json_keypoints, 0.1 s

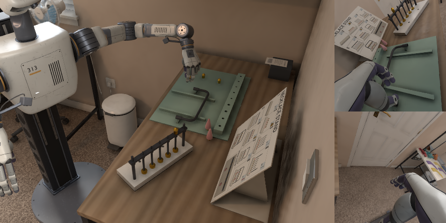R 443 -299 241, 0 0 -100, 91 -41 0, 96, tips 15 -12 123, 21 106 124, 4 106 125, -13 107 122, -28 104 102. L 349 585 109, 1 0 -100, -85 52 -1, 26, tips 15 -26 125, 24 -67 126, 6 -68 125, -10 -40 66, -21 -39 60. Base. Camera 1135 -402 897, -54 57 -62, 73 68 -1
{"right": {"points": [442.9, -298.0, 361.1, 389.9, -274.6, 241.1, 495.6, -322.4, 241.1], "thumb": [14.9, -12.0, 123.1], "index": [21.1, 105.6, 124.2], "middle": [4.0, 106.3, 125.3], "ring": [-12.5, 106.7, 121.6], "little": [-28.1, 104.4, 102.2]}, "left": {"points": [348.3, 585.5, 228.8, 329.6, 597.1, 108.6, 369.1, 573.1, 109.0], "thumb": [15.1, -26.3, 124.5], "index": [24.0, -67.3, 125.5], "middle": [6.4, -67.8, 125.4], "ring": [-9.6, -40.0, 65.8], "little": [-21.1, -39.1, 59.7]}, "base": [0.0, 0.0, 0.000]}

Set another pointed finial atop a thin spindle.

{"right": {"points": [443.0, -298.0, 360.9, 389.9, -274.7, 240.9, 495.6, -322.5, 240.9]}, "left": {"points": [316.8, 634.2, 216.8, 298.2, 647.6, 96.8, 336.0, 621.3, 96.8], "thumb": [15.0, -27.1, 124.9], "index": [24.0, -67.5, 125.6], "middle": [6.4, -67.8, 125.3], "ring": [-9.7, -40.2, 65.3], "little": [-20.8, -39.0, 59.8]}, "base": [0.0, -0.1, 0.000]}
